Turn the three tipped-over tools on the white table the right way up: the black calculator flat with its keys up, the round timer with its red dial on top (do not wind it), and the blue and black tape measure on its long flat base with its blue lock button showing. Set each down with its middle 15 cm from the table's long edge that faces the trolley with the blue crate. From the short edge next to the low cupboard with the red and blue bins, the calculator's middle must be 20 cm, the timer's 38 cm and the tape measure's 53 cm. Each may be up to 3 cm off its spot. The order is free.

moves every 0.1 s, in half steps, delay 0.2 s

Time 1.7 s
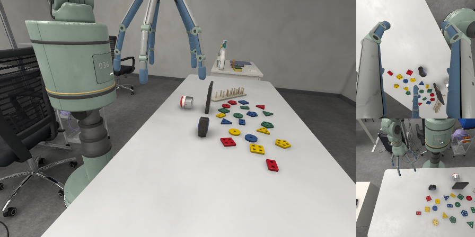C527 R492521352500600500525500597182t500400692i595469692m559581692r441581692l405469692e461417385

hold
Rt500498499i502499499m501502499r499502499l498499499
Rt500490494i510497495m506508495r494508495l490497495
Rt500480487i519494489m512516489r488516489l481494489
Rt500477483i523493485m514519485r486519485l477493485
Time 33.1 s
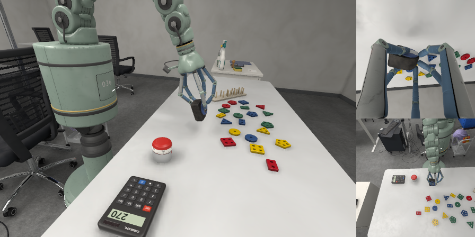C527 R525563406542590509584458536030t500467690i520493687m506508683r488517687l469490690e460449400

R472492488530510477500i488501496m499497499r505489496l525505492e390564445
R473498489527510479500i487500496r504489496l525505492e419552456
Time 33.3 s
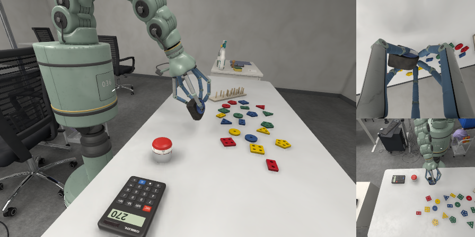C527 R522560405553583517579445525030t500467690i520493687m506508683r488517687l469490690e446456390

R473500492525508480500i487500496r504489496l525505492e435538462
R473500489525508483500i487500496m499497498r504489496l525505492e452534465
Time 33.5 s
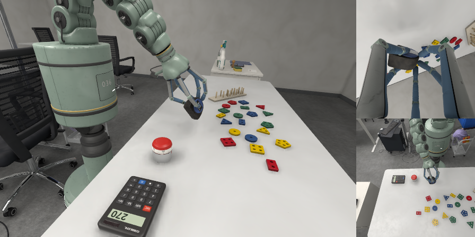C527 R520560404560577523576437516030t500467690i520493687m506508683r488517687l469490690e436462386

R477498487525508483500i487500496m499497498r504488496l525505492e459534468
R474502486530508480500i487500496m499497498r504488496l525505492e459542465
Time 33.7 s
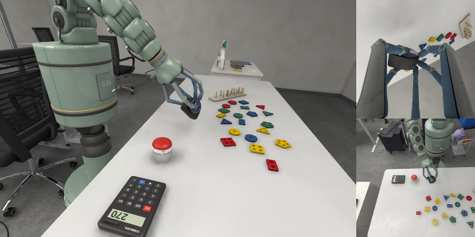C527 R517560404565571528572431508030t500467690i520493687m506508683r488517687l469490690e431465382

R467508486536508475500i487500496m499497499r504488496l525504492e460560462
R464512483541506472500i487500496m499497499r504488496l525504492e469574465
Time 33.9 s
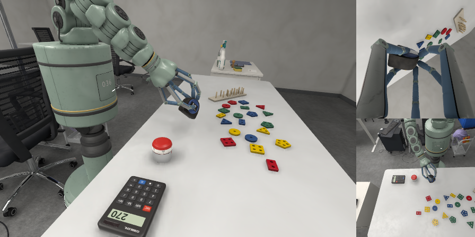C527 R515560403571563533567426498030t500467690i520493687m506508683r488516687l469490690e426470379

R461520485544506472500i487499496m500498499r504488496l525504492e490586463
R464532483542504476500i487499496m499497499r504488496l525504492e512590468
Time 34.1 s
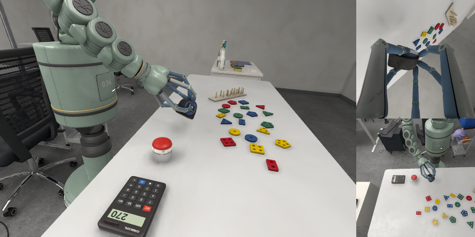C527 R512560402577549540559421484030t500467690i520493687m506508683r488516687l469490690e422477375

R468538485537502480500i487499496m500497499r504488496l525504492e525594473
R473542489532500483500i487499496m500497499r503488496l525504492e531598479
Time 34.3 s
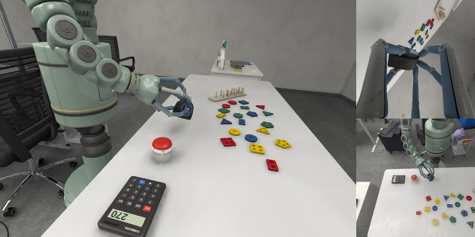C527 R508562400582535545551419470030t500467690i520493687m506508683r488516687l469490690e423487372

R478544493521500488500i487499496m500498499r503488496l525504492e524584489
R486548497i487499496m500498499r503488496l525504492e519564499
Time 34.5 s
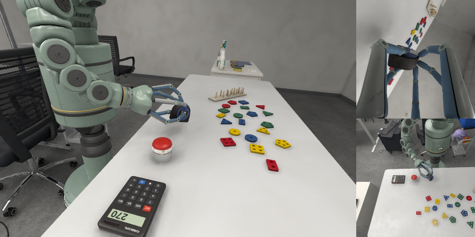C527 R505566399584524549546420461030t500467690i520493687m506508683r488516687l469490690e426497369

R494542502i487499496m500498499r503488496l525504492e514542503
R498532501i487499496m500498499r503488496l525504492
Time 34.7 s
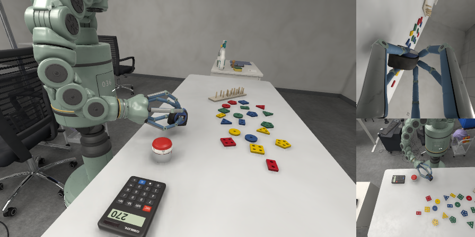C527 R503571399584521550544421458030t500467690i520493687m506508683r488516687l469490690e428504369

R497522499i487499496m500498499r503488496l525504492
R497514499i487499496m500498500r503488496l525504492
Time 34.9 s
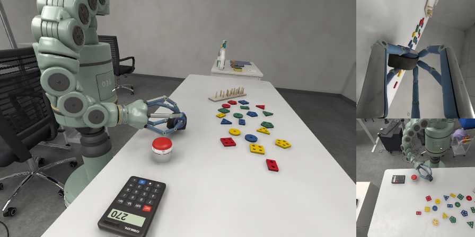C527 R503574399584520550544421458030t500467690i520493687m506508683r488516687l469490690e429508369

R495512496i487499496m500498500r503488496l525504492
R489514495t500514497i489499497m500498500r502490497l522503494
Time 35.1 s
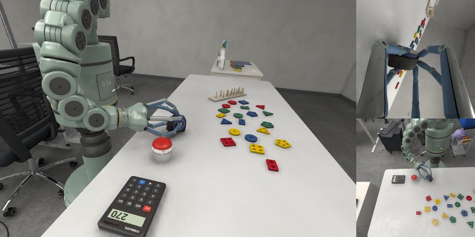C527 R503576398584521549544421458030t500467690i520493687m506508683r488516687l469490690e430509369

R489510495t500506499i495499499m500499500r501496499l509501498
R493506497t500499500i501500500m500500499r500500501l499500500
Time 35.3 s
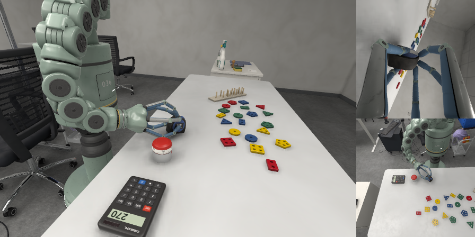C527 R502577398585520549544421458030t500467690i520493687m506508683r488517687l469490690e429511369

Rt500499499m501501499r500501500
Rt500498499i502499500m501502500r499501500l499500499
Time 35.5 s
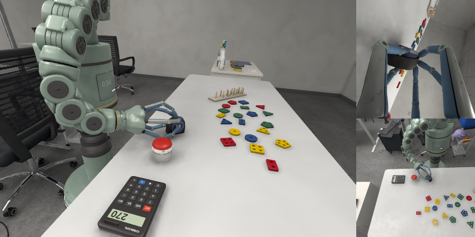C527 R501577397585520549544421458032t500466691i521493687m506508683r487518688l468490691e429511369

Rt500498499i503499500m502503500r499501499l499500499
Rt500496500i505498501m504505502r497504500l497499500
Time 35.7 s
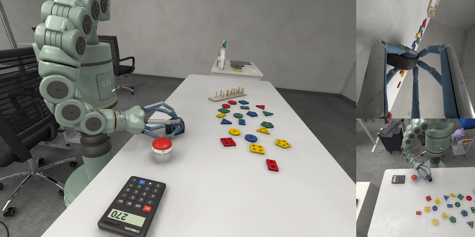C527 R501578397585521549544421458034t500465690i522493687m507509682r487518688l466489691e429511369

Rt500488501i516495503m514519506r490514502l490497501
Rt500482501i522493503m518525507r486519503l482494501
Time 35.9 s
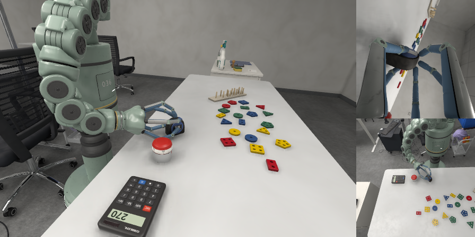C527 R501578398584521549544421458038t500463690i524492688m508511683r486520687l465489690e429511369

Rt500487501i520493503m517524506r487518503l487496501
Rt500495501i512496501m510514503l494498500
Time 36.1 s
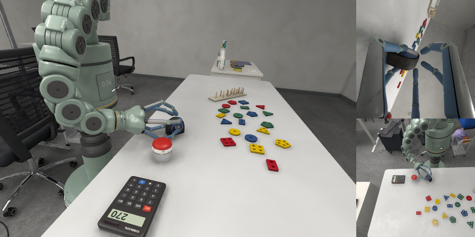C527 R501578398584521549544421458067t500452691i537488690m519527688r477531690l456486691e429511369

Rt500501500m505507501
Ri502499500r499502500
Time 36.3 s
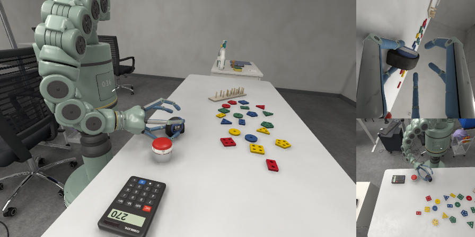C527 R501578398584521549544421458088t500446691i547485691m528539691r471540691l450484692e429511369

Rt500501500m501502500
R500492500
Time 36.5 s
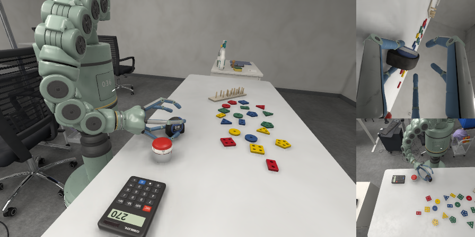C527 R501578398584521549544421458090t500448691i549484691m530541691r470541691l450484691e429511369

R500472500
R496446498i501500500e469446483
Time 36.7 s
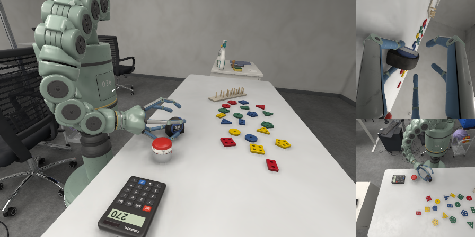C527 R501577398584521549544421458091t500448691i549484691m530542691r470542691l450484691e429510369

R490420492e450424476
R482408488t500496500i504499500m503504500r497503500l496499500e438414480
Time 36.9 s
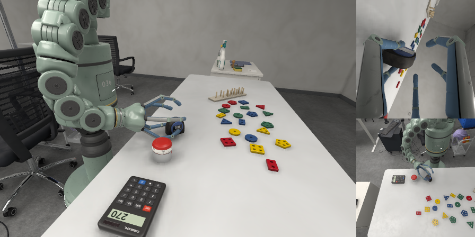C527 R501572398585521549544421458091t500448691i549484691m530542691r470542691l450484691e426505368

R478414489t500494500i506498500m504506500r496505500l494498500
R475428485t500497500i503499500m502503500r498503500l497499500
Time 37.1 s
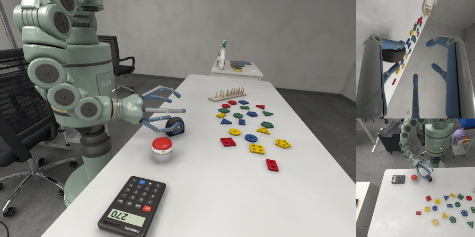C527 R500562397585521549544421458093t500447692i550484691m531542691r469542691l450484691e420496366

R475440485t500494500i506498500m504505500r496505500l494498500
R478450486t500497500i504499500m502503500r498503500l497499500
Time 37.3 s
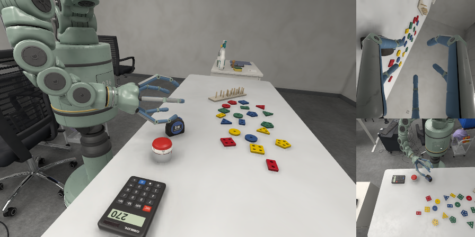C527 R497555395585521549544421458101t500443691i554483691m534546691r467546691l446482691e413489365

R479460487502500499500t500492500i508497500m505507500r495507500l492497500
R484466491t500498500i503499500m501502500r498502500l497499500
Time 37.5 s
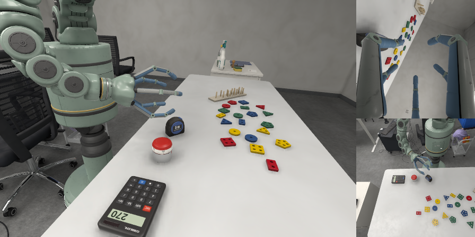C527 R494549394585521549544421458107t500440692i557482691m535549691r465548691l443481691e409484364

R488472493t500493500i507498500m504505500r496506500l493498500
R492478496t500497500i503499500m501502500r498502500l498499500
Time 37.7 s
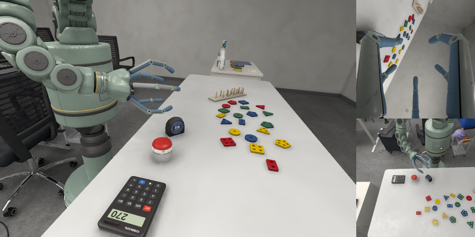C527 R493545393585521549544421458115t500436692i560480691m538552691r463551691l439480692e406482364

R496486498t500492500i507498500m505506500r495506500l493498500
R497490499t500489500i510497500m507509500r493509500l490497500
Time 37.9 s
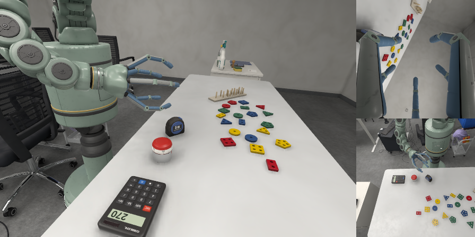C527 R492543392585521549544421458120t500433692i563479691m539553691r461554691l437479692e404480364

R499494498t500487500i513496500m508511500r492511500l487496500
R500498500
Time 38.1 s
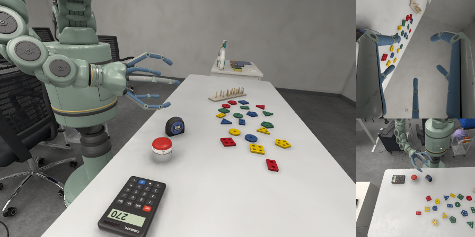C527 R491542392585521549544421457131t500428692i568478692m542558691r458558691l432478692e404479364

hold
hold
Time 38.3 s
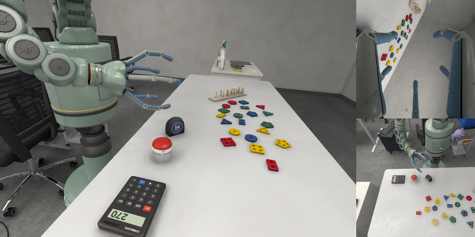C527 R491541392585521549544421457147t500420692i576475692m547564691r453564691l424475692e403479364

hold
hold
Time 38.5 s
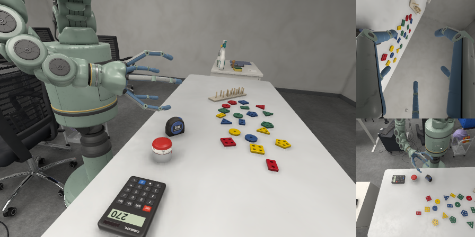C527 R491541392585521549544421457149t500419692i577475692m547565691r453565691l423475692e404479364

Rl499500500
hold
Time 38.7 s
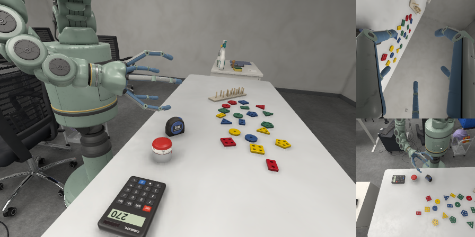C527 R491541392585521549544421457149t500419692i577475692m547565691r453565691l423475692e404479364

hold
hold
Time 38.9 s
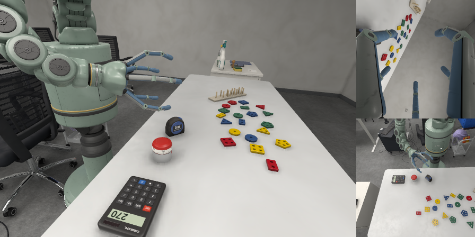C527 R491541392585521549544421457149t500419692i577475692m547565691r453565691l423475692e404479364

hold
hold
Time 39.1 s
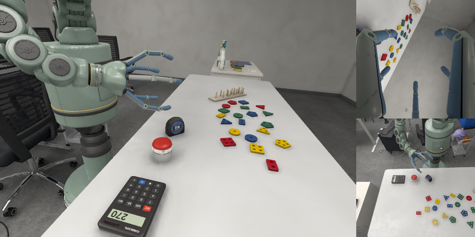C527 R491541392585521549544421457149t500419692i577475692m547565691r453565691l423475692e404479364

done
